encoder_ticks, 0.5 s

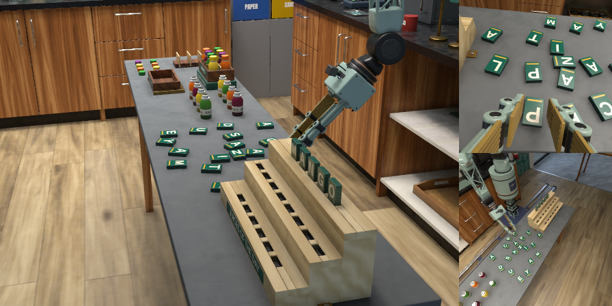R joints 61 56 130 -50 -45 -6, 531 -515 61, 67 -7 -74, -11 -99 0, 40. Torso joints 226. Camera 1034 858 642, -20 -90 -39, -97 23 -2
2739,2680,3524,1479,1532,1975,40,226

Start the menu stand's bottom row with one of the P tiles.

2739,2695,3520,1486,1525,1965,50,226
